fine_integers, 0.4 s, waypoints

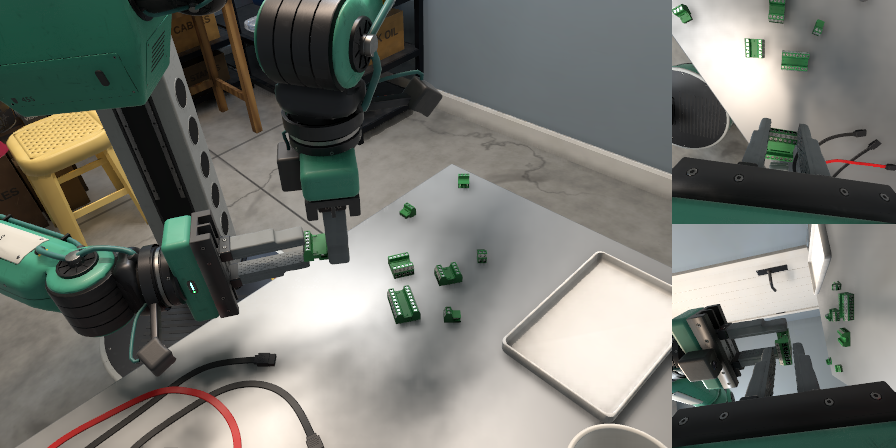R 549 423 113, -19 98 1, -1 1 -100, 21. L 544 467 118, 0 -3 -100, 100 8 0, 30. Camera 939 515 473, -76 -9 -64, -2 99 -12
54932,42266,11350,-15588,-1428,1515,2093,54365,46709,11791,21128,22952,-365,2999

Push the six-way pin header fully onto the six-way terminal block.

54952,42258,11350,-15590,-1431,1519,2093,56911,45621,11767,27648,14519,-614,0
